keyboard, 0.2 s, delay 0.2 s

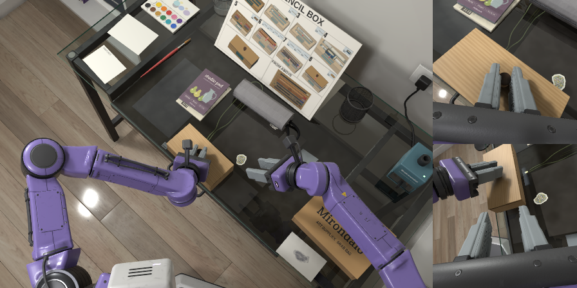R 118 1133 393, -65 67 36, 68 30 67, 40. L -40 1234 481, 20 64 74, 96 0 -26, 17. Base. Camera 2058, 1 93 38, 100 -1 0

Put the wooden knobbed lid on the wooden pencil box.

L> f1 z13
